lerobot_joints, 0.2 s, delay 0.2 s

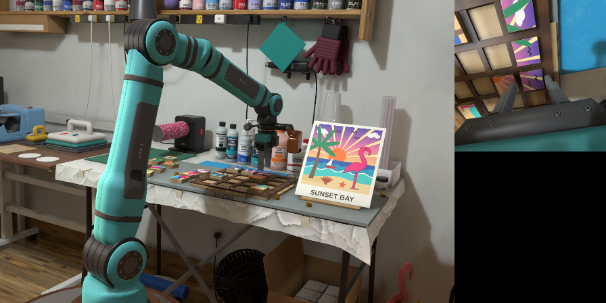R joints -9 6 108 0 66 72, 682 103 73, 0 0 -100, 89 46 0, 58. Camera -438 -1140 440, 59 78 -19, 80 -60 5
{"j1.pos": -9.4, "j2.pos": 6.0, "j3.pos": 108.0, "j4.pos": -0.1, "j5.pos": 65.8, "j6.pos": 72.3, "grip.pos": 53}

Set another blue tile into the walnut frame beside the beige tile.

{"j1.pos": -15.0, "j2.pos": -2.4, "j3.pos": 116.7, "j4.pos": 0.3, "j5.pos": 65.4, "j6.pos": 47.2, "grip.pos": 53}
